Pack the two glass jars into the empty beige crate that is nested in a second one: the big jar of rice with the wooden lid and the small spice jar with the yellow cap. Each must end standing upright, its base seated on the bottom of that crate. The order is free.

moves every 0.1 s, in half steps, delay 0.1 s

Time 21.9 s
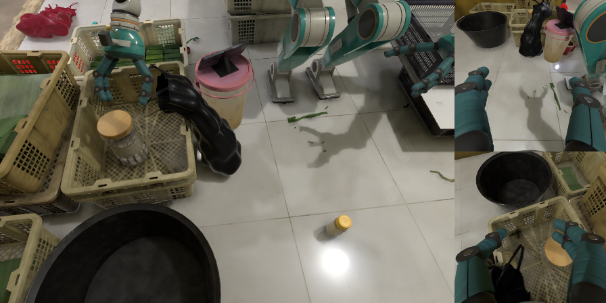C557 R443610356488572432401499516072t500454646i512543647m488542647e492576456 L618611379414550490491503600126t500575645i512426647m488426647e712562442

R593514450500488498500t500500499m500505500
R595514450500488498500t500502500
R595514450502488500500t500502500
R596516455502488500500
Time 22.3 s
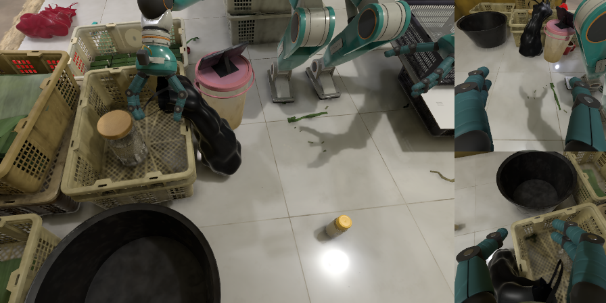C557 R464613344495573432400499507072t500454645i512543647m488543646e499581451 L618611379414550490491503599126t500575645i512426647m488426647e712562442

R596518457500488500500
R596520461500488500500
R598520463502490500500
R600522465502490498500
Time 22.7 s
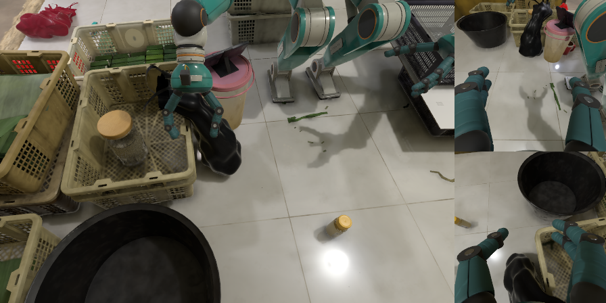C557 R485617335501573432400499498072t500455646i512544647m488544646e507586445 L618611379414550490491503599126t500575645i512426647m488426647e712562442

R600524465502488498500
R597526469502488500500
R599526471500488500500
R601528475500488500500
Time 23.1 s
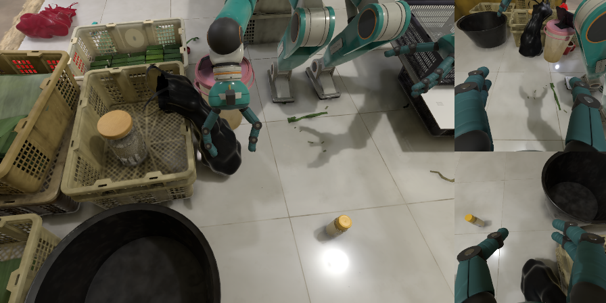C557 R507623327506575434401499489072t500455646i512544647m488544646e517589439 L618611379414550490491503599126t500575645i512426647m488426647e712562442

R600528477502490500500
R600528477502490500500
R600528477502488500500
R600530479502488500500
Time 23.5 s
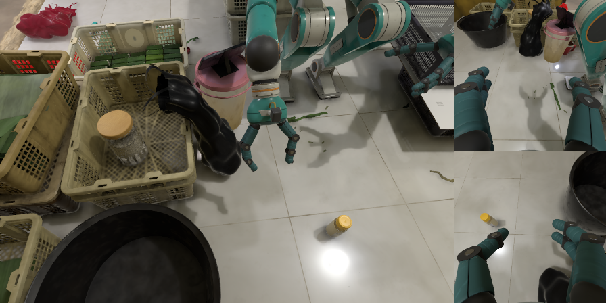C557 R530629322512575435402499481072t500455646i512544647m488544646e529591434 L618611379414550490491503599126t500575645i512426647m488426647e712562442

R600532479500488500500
R600532479500488498500
R600534479502488498500e517500469
R596540481502490500500e511500465
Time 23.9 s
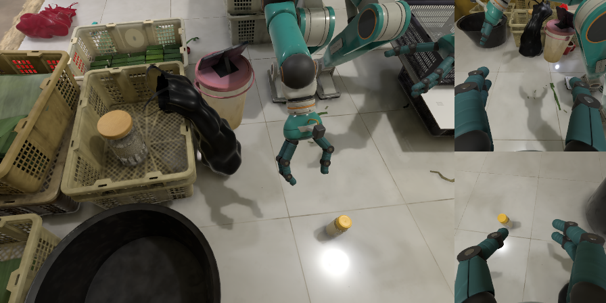C557 R552636317518575437404499472072t500455646i512544647m488544646e539591429 L618611379414550490491504599126t500575645i512426647m488426647e712562442

R592546482502490500500e513500463
R586552486502488500500e515498463
R567558490500488500500
R545552494500492498500
